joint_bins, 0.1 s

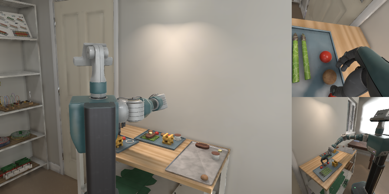R joints 84 42 -107 84 54 -46 63, 660 -170 55, -2 2 -100, 100 -1 -2, 41, tips 14 17 125, 24 73 126, 6 72 125, -10 41 61, -21 40 55. Torso joints 750. Base. Camera -922 29 691, 94 -24 -22, -24 -97 3

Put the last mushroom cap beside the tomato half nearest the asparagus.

129 141 129 142 125 123 134 133 129 129 128 128 128 128 128 128 128 128 128 129 128 128 129 128 128 128 128
